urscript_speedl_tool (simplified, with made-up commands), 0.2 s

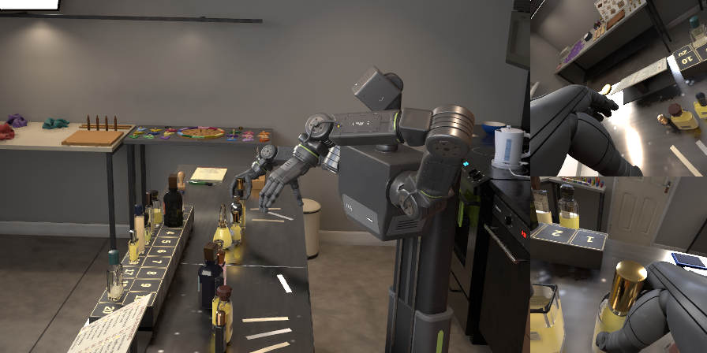R -81 783 2416, -15 88 -45, -95 0 32, 43, tips 12 12 104, 17 67 106, 3 67 106, -10 68 103, -23 68 92. L 50 502 1492, 0 100 0, 92 0 38, 81, tips 13 10 103, 18 -89 104, 3 -89 105, -11 -90 102, -24 -88 86. Base. Camera 1810, 1 28 96, 100 -2 0

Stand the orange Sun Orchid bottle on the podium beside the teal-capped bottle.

right: speedl(in_tool([0.000, 0.000, 0.000, 0.00, 0.00, 0.00]), a=5)
right: rq_move(142)
right: set_thumb([0.000, -0.006, 0.000])
right: set_index([0.000, -0.005, 0.000])
right: set_middle([0.000, -0.004, 0.001])
right: set_ring([0.000, -0.004, 0.000])
right: set_little([0.000, -0.001, 0.000])
left: speedl(in_tool([0.000, 0.000, 0.000, 0.00, 0.00, 0.00]), a=5)
left: rq_move(0)
left: set_thumb([0.000, 0.000, 0.000])
left: set_index([0.000, 0.000, 0.000])
left: set_middle([0.000, 0.000, 0.000])
left: set_ring([0.000, 0.000, 0.000])
left: set_little([0.000, 0.000, 0.000])
set_base([0.000, 0.000, 0.00])
